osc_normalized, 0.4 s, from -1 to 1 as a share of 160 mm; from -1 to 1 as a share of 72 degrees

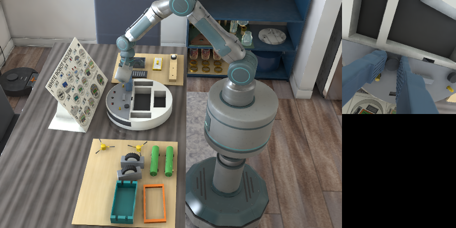R 557 -103 841, -2 21 -98, -7 98 21, 22. Base. Camera 338 1475 2103, 0 -74 -67, -100 -2 2

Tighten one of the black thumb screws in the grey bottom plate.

[0.045, -0.017, -0.001, 0.002, 0.002, -0.640, 0.72, 0.000, 0.000, 0.000]
